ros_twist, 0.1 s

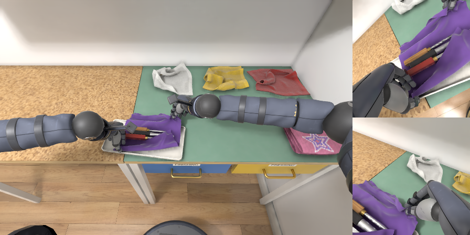R 555 52 864, -3 41 -91, 99 16 4, 0, tips 14 44 125, 22 54 127, 4 53 127, -13 47 122, -27 49 109. L 416 240 836, -21 -3 -98, -97 -10 21, 21, tips 15 -29 125, 21 -64 125, 4 -65 125, -13 -65 122, -28 -68 109. Base. Head 5 52. Camera 125 7 1400, 61 5 -79, 9 -100 0

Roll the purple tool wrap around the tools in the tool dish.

right_twist: {linear: {x: 0.000, y: 0.000, z: 0.000}, angular: {x: 0.00, y: 0.00, z: 0.00}}
right_gripper: {position: 0.000}
right_thumb: {thumb_x: 0.000, thumb_y: 0.000, thumb_z: 0.000}
right_index: {index_x: 0.000, index_y: 0.000, index_z: 0.000}
right_middle: {middle_x: 0.000, middle_y: 0.000, middle_z: 0.000}
right_ring: {ring_x: 0.000, ring_y: 0.000, ring_z: 0.000}
right_little: {little_x: 0.000, little_y: 0.000, little_z: 0.000}
left_twist: {linear: {x: 0.002, y: 0.000, z: -0.026}, angular: {x: 0.00, y: 0.00, z: 0.00}}
left_gripper: {position: 0.021}
left_thumb: {thumb_x: 0.000, thumb_y: 0.000, thumb_z: 0.000}
left_index: {index_x: 0.000, index_y: 0.000, index_z: 0.000}
left_middle: {middle_x: 0.000, middle_y: 0.000, middle_z: 0.000}
left_ring: {ring_x: 0.000, ring_y: 0.000, ring_z: 0.000}
left_little: {little_x: 0.000, little_y: 0.000, little_z: 0.000}
cmd_vel: {linear: {x: 0.000, y: 0.000}, angular: {z: 0.00}}
head: {pan: 0.00, tilt: 0.00}
